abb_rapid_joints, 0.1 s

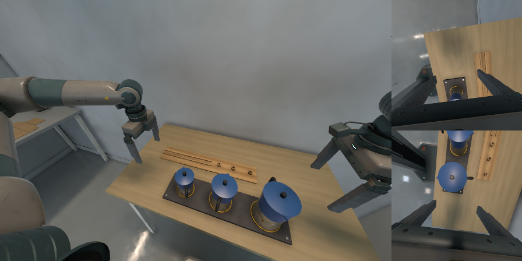R joints 95 61 -75 132 -75 102 -14, 434 -296 271, 0 1 -100, 100 -6 0, 127. L joints 115 63 -112 127 -81 84 -32, 467 331 212, 0 0 -100, 100 -6 0, 128. Torso joints 755. Base. Camera 137 22 641, 75 21 -63, 26 -96 0
T_ROB_R: MoveAbsJ [94.7,61.3,-74.7,131.8,-74.9,102.4,-14.2], vmax, fine, tool0;
T_ROB_R: g_MoveTo 127.5;
T_ROB_L: MoveAbsJ [114.7,63.5,-111.5,127.1,-81.1,84.3,-32.1], vmax, fine, tool0;
T_ROB_L: g_MoveTo 128.0;
Set_torso [754.7];
Set_base [0.0,0.0,0.0];

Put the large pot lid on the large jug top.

T_ROB_R: MoveAbsJ [96.2,67.2,-74.4,125.7,-75.3,105.6,-25.8], vmax, fine, tool0;
T_ROB_L: MoveAbsJ [114.7,63.4,-111.5,127.1,-81.1,84.3,-32.1], vmax, fine, tool0;
